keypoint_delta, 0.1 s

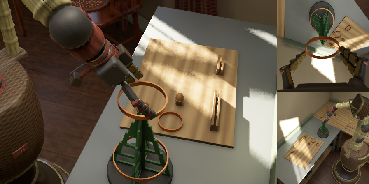R 22 640 646, 53 83 16, -30 0 95, 123. Camera 963, 1 70 72, 100 -1 0

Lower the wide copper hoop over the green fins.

R499513500498499509503499492
